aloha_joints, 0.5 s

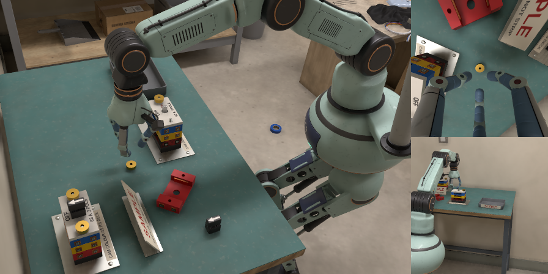R joints -25 47 49 -4 74 9, 584 270 80, 0 1 -100, 96 28 1, 34, tips 0 -24 146, 21 12 147, -22 13 146. Torso joints 215. Camera 505 1014 796, -9 -73 -68, -100 5 9
[-0.428, 0.817, 0.862, -0.071, 1.296, 0.153, 0.24, 0.000, -0.024, 0.146, 0.021, 0.012, 0.147, -0.022, 0.013, 0.146, 0.215]

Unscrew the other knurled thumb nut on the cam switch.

[-0.398, 0.684, 0.945, -0.067, 1.346, 0.748, 0.24, 0.000, -0.025, 0.146, 0.022, 0.012, 0.147, -0.021, 0.013, 0.146, 0.215]
